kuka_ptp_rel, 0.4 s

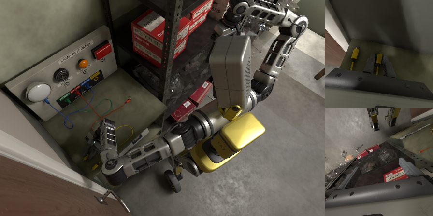R joints 156 37 -108 100 144 -103 62, 301 -144 419, 2 2 -100, 0 100 2, 110. L joints 49 89 -78 105 -140 93 131, 280 616 27, -18 75 -64, 97 23 -1, 23. Torso joints 419. Base. Camera -114 488 1094, 36 -30 -89, -54 -84 7

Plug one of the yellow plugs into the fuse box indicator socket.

L: PTP_REL {A1 -0.71, A2 -0.51, A3 -0.45, A4 -1.19, A5 -0.37, A6 -1.24, A7 0.39}
